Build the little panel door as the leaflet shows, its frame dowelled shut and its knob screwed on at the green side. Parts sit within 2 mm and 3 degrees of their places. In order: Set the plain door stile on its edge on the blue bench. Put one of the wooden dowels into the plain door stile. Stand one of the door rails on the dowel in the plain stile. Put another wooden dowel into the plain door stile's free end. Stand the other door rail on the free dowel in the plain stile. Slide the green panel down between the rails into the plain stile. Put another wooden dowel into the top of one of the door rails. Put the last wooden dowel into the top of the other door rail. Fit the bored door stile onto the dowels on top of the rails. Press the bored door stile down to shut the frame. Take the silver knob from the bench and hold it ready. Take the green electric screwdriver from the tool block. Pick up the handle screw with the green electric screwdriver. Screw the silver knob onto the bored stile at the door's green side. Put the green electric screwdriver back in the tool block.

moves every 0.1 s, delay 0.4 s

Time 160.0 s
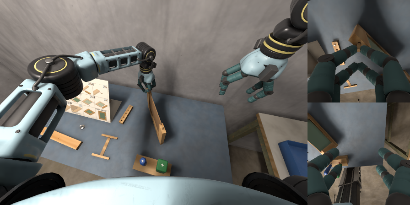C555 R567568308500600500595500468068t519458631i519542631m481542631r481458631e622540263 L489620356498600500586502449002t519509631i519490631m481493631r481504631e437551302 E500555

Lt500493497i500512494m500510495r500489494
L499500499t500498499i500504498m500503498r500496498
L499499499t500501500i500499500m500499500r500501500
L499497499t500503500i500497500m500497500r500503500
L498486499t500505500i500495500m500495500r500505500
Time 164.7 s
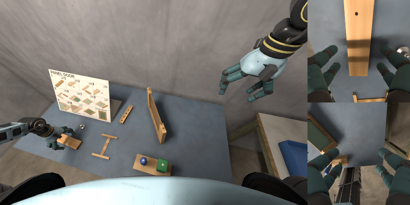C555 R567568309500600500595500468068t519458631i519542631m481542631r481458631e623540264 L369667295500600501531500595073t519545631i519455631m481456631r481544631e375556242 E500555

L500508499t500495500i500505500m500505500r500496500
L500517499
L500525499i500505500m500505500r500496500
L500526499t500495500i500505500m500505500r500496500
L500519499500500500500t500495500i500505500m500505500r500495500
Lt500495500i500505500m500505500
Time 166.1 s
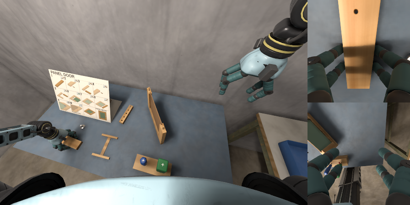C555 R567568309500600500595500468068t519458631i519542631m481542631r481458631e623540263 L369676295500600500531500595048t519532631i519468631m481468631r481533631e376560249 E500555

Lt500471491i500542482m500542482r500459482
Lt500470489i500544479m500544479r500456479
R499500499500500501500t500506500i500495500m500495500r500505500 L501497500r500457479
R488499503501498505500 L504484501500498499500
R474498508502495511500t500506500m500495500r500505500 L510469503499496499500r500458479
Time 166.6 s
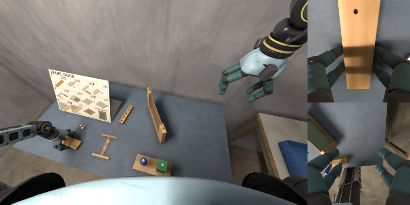C555 R567568309500600500595500468068t519458631i519542631m481542631r481458631e623540263 L369676295500600500531500595043t519529630i519470631m481470631r481529631e376560249 E500555

R457497515503492517500t500505500i500495500m500495500r500505500 L525456509498489496500i500544478
R444496519504490523500i500495500m500495500r500505500 L541450516497483494500
R436496523505489526500t500503500i500495500m500495500r500505500 L554449521496478491500
R432496524505489528500t500511498i500483497m500482497r500518497 L561449524495475490500
R430496525505488529500t500505500i500493499m500493499r500507499e486505525 L565450524494473489500
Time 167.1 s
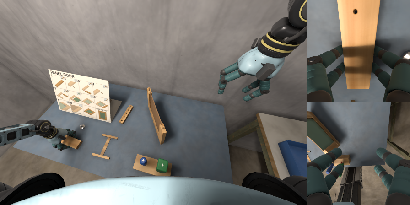C555 R564568310496600501595504469058t519464631i519538631m481538631r481462631e622539265 L370673295501600500530500595042t519528630i519470631m481470631r481529631e376559247 E500555

R429496524506488530500t500498500i500502500m500502500r500498500e484505525 L566450524494473489500
R430496524506488530500t500494501i500507501e481508527 L567451524494473489500
R432496523506489529500r500493501 L567451524494473489500
R441496521505491525500 L567451524494472489500
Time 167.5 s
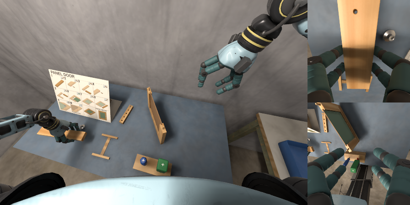C555 R545567317472596502594528480046t519469630i519532631m481531631r481469631e619540272 L384658302509600498510502599042t519528630i519470631m481470631r481528631e375555243 E500555

R452497517504493521500 L567451524494472489500
R469498511503495514500 L567451523493473489500
L567450523493473489500
L567450523491474489500e509491533
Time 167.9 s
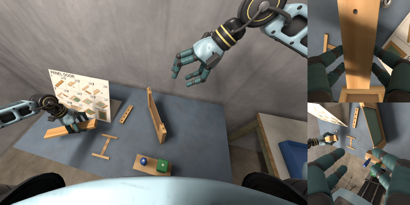C555 R522565324444583500583556494048t519468631i519532631m481532631r481468631e613542281 L404642310521598496481508598042t519528630i519470631m481470631r481528631e375554245 E500555

R499499499501500502500 L567450524490474489500
L567451524488475489500
L567451524486476489500
L567451524485477489500
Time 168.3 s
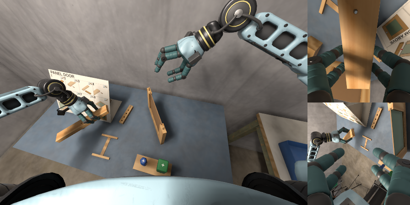C555 R509564328431572498572570501049t519467631i519532631m481533631r481467631e608545286 L425628318533594498455518588042t519528630i519470631m481470631r481528631e377553251 E500555

L567451524484477489500
R501499498 L567451524484477489500
L567451523484476488500
L567451523485476488500e532484536
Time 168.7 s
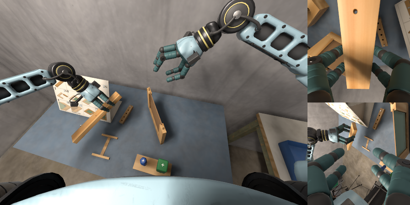C555 R508564328429571499571571501049t519467631i519533631m481533631r481467631e608545286 L445613326544590498436533569042t519528630i519470631m481470631r481528631e380550263 E500555

L567451523485476488500
L566451524485477489500
L564452523485478489500
L557458520486480490500
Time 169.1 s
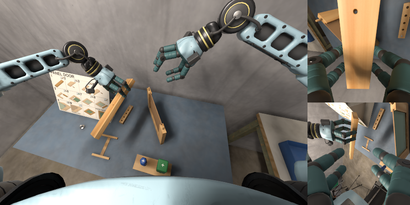C555 R509564328429571499571571501049t519467631i519533631m481533631r481467631e608545286 L465598334555583496426551545042t519528630i519470631m481470631r481528631e388547275 E500555

L547465516489483491500
L531477510493489494500
hold
L506494501
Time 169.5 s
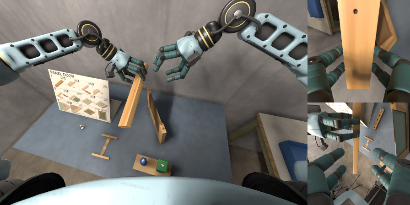C555 R509564328429571499571571501049t519467631i519533631m481533631r481467631e608545286 L486582342565576498425564517042t519528630i519470631m481470631r481528631e399541286 E500555

hold
hold
hold
hold
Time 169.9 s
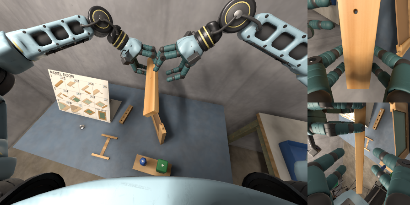C555 R508564328429571499571571501049t519467631i519533631m481533631r481467631e607545285 L498574347570571501429570500042t519528630i519470631m481470631r481528631e405538290 E500555

hold
L499499498
R500500498 L498499498
hold
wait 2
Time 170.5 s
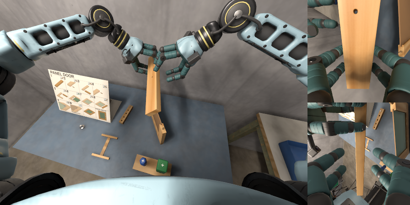C555 R509564328429571499571571501049t519467631i519533631m481533631r481467631e608545285 L498573347571571501429571499042t519528630i519470631m481470631r481528631e406538291 E500555

hold
B498502496
B491507482
R500499498 B482514464
B475521448
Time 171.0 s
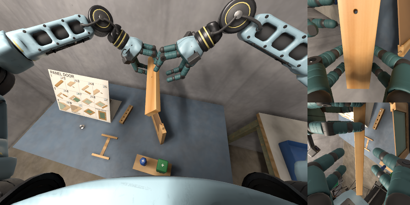C555 R509564328429571499571571501049t519467631i519533631m481533631r481467631e608545285 L498573347571571501429571499042t519528630i519470631m481470631r481528631e406538290 E500555

B471525439
B470525438
B474521446
B481515461
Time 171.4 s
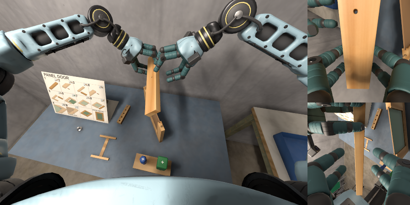C556 R509564327429571498571571501049t519467631i519533631m481533631r481467631e607545287 L498574346571571501429571499042t519528630i519470631m481470631r481528631e404538288 E500555

L500502504 B490508479
L501502504499499500500
hold
L501499499
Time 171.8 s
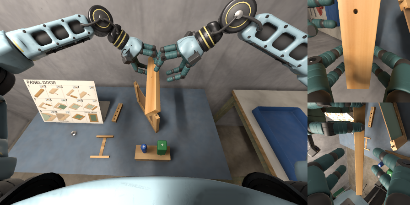C555 R509564329429571499571571502049t519467631i519533631m481533631r481467631e608545290 L498573347571571502429571500042t519528630i519470631m481470631r481528631e406538292 E500555

hold
hold
hold
Lm500544478r500458480
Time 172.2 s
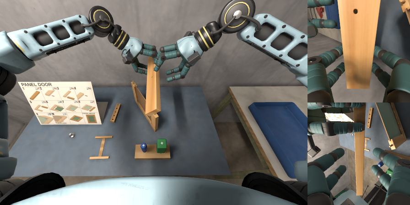C555 R509564328429571499571571501049t519467631i519533631m481533631r481467631e608545285 L498574347571571502429571498042t519528630i519470631m481470631r481528631e406538290 E500555

hold
hold
hold
hold
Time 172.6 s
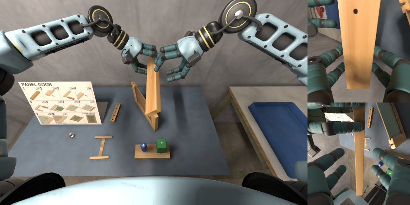C555 R509564328429571499571571502049t519467631i519533631m481533631r481467631e608545286 L498573347571571502429571499042t519528630i519470631m481470631r481528631e405538291 E500555

R495504498t500502500i500498500m500498500r500502500
R490510499t500505500i500495500m500495500r500505500
R486515499
R485516500500500501500t500505500i500495500m500495500r500505500
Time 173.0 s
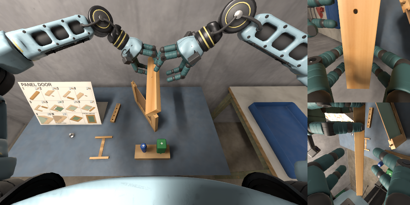C555 R509564328429571499571571501049t519467631i519533631m481533631r481467631e608545285 L498573347571571502429571499042t519528630i519470631m481470631r481528631e405538290 E500555

R485515499t500505500i500495500m500495500r500505500
R486514498t500505500i500495500m500495500r500505500
R490510498t500504500i500495500m500495500r500505500
R494505498t500504500i500495500m500495500r500505500
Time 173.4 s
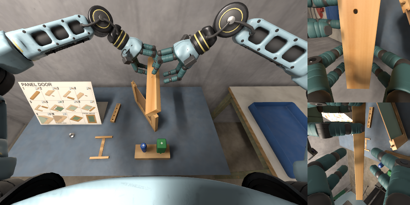C555 R506567328429571499571571501041t519472631i519529631m481529631r481471631e607546287 L498573347571571502429571499042t519528630i519470631m481470631r481528631e405538290 E500555

Rt500504500i500495500m500495500r500505500
Rt500504500i500495500m500495500r500505500
Rt500504500i500495500m500495500r500505500
Rt500504500i500495500m500495500r500505500
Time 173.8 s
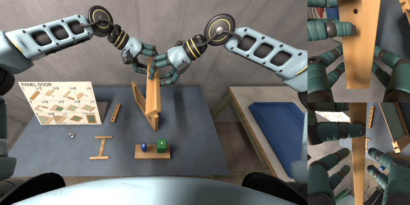C555 R502572328429570499570571501030t519477631i519523631m481524631r481476631e605548288 L498573347571571502429571499042t519528630i519470631m481470631r481528631e405538290 E500555

Rt500504500i500495500m500495500r500505500
Rt500504500i500499500m500495500r500505500
Rt500505498i500491497m500492497r500508497
Rt500515493i500475488m500476488r500524488
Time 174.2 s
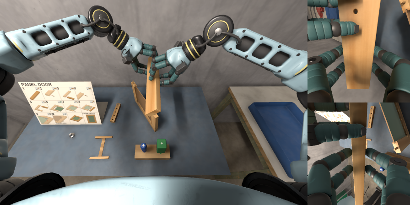C555 R502572328429570499570571501020t519482631i519518631m481518631r481482631e605548288 L498573347571571502429571499042t519528630i519470631m481470631r481528631e405538290 E500555

Rt500524487i500462476m500463476r500536477
Rt500526485i500460472m500461472r500539473
Ri500461473m500461473 Lt500478493i500535487m500535486r500467488
Rt500525486r500538474 Lt500492498i500513497m500513497r500488497
L499499498t500501500i500499500m500499500r500501500
L498498498t500503500i500497500m500497500r500503500
Lt500505500i500495500m500495500r500505500
Lt500512501i500489500m500489500r500513500
L498497499t500511501i500489500m500489500
L491491499t500507501i500493500m500493500r500508500
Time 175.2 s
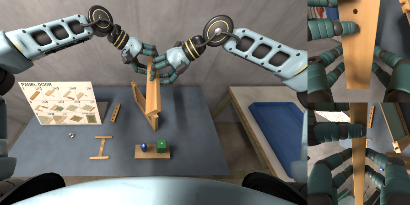C555 R502572328429570499570571501013t519486630i519515631m481515630r481486630e605548289 L498573347571571502429571498046t519530630i519468631m481468631r481530631e406538290 E500555

L482483498502502501500t500502500i500498500m500498500
L471480492508510503500
R499500499499502499500 L463482485516521507500
R497504501493509497500 L458488478525533511500
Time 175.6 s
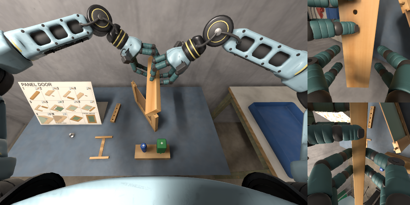C555 R502572328429570499570571501013t519486630i519515631m481515630r481486630e605548288 L497573347571571502429571498067t519541631i519458631m481458631r481541631e405538290 E500555

R494508504485519493500 L456493473532542514500
R490514508476531489500 L455497470535548516500
R487518511470540486500 L455499468535551516500
R485520513467547484500 L455500468533554516500
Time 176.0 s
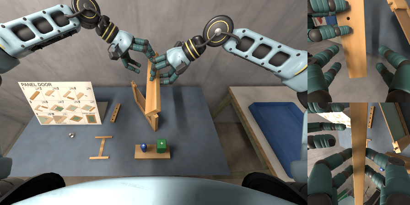C555 R502572328429570499570571500013t519486630i519515631m481515630r481486630e605548288 L488567344568573500427567514068t518542631i519458631m481458631r481542631e401537287 E500555

R485521513466550483500e462476520 L454500468531556516500
R485521513468553483500 L455500468528557517500
R486522514470555483500 L455500467526558517500
R486522514473557483500 L456500467523559517500e485499480
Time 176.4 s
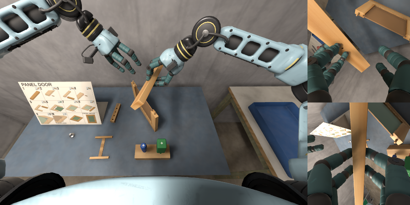C555 R499577331438578501572557461013t519486630i519515631m481515630r481486630e600545292 L475567335555584499439540569068t518542631i519458631m481458631r481542631e395536281 E500555

R486522514476558483500 L456500467520561517500
R485522514479560483500t500524487m500459471r500535475 L456500468517562516500
R485522514482560483500 L456500468514562516500
R485522514486561483500 L456500468511562517500
